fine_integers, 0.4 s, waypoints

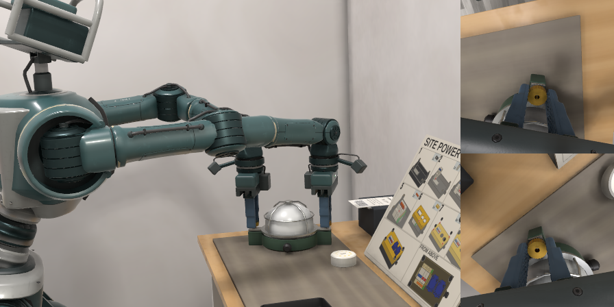R 632 -94 66, 0 0 -100, -53 -85 0, 25. L 478 -20 66, 1 0 -100, 52 85 1, 25. Base. Camera -58 -1662 545, 28 94 -18, 95 -29 -5
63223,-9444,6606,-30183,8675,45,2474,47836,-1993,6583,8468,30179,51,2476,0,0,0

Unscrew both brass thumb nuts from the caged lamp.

63217,-9453,6696,-30933,-5510,49,3973,47857,-1995,6522,-5657,30819,-146,3476,-11,50,-4
